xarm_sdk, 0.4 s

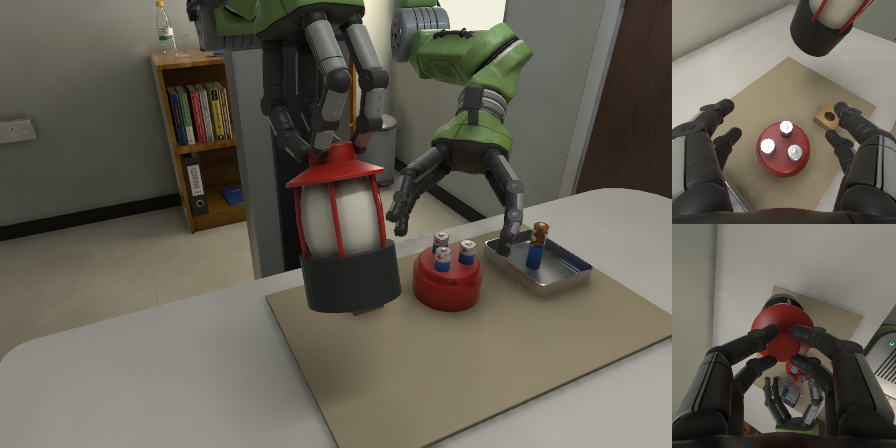R 619 -202 237, 39 -1 -92, -88 -32 -36, 10, tips 20 -12 144, 18 14 145, -18 14 145, -18 -16 145. L 603 -49 104, 55 -60 -58, -75 -66 -2, 109, tips 18 62 147, 18 -63 147, -18 -59 147, -18 60 147. Base. Camera 966 -344 372, -80 34 -50, 40 92 -2
right.set_servo_cartesian([619.2, -201.9, 236.6, -158.4, -7.5, -73.1])
right.set_gripper_position(70)
right.move_thumb(20.2, -12.0, 143.9)
right.move_index(18.4, 14.4, 144.5)
right.move_middle(-18.4, 14.3, 144.9)
right.move_ring(-18.4, -16.2, 145.2)
left.set_servo_cartesian([602.6, -49.2, 104.3, -177.8, -54.5, -50.6])
left.set_gripper_position(736)
left.move_thumb(18.4, 62.5, 146.9)
left.move_index(18.4, -62.7, 147.1)
left.move_middle(-18.4, -59.3, 147.2)
left.move_ring(-18.4, 59.6, 147.4)
base.move(0.0, 0.0, 0.0)

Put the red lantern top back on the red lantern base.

right.set_servo_cartesian([606.8, -156.5, 235.8, -166.9, -7.5, -57.2])
right.set_gripper_position(0)
right.move_thumb(18.2, 7.7, 133.5)
right.move_index(18.4, -18.6, 124.5)
right.move_middle(-18.4, -18.7, 124.7)
right.move_ring(-18.4, 19.6, 124.2)
left.set_servo_cartesian([596.7, -40.5, 93.5, -178.0, -66.3, -45.8])
left.set_gripper_position(723)
left.move_thumb(18.4, 61.5, 145.9)
left.move_index(18.4, -61.7, 146.1)
left.move_middle(-18.4, -61.9, 147.0)
left.move_ring(-18.4, 62.2, 147.2)
base.move(0.1, -0.1, 0.0)
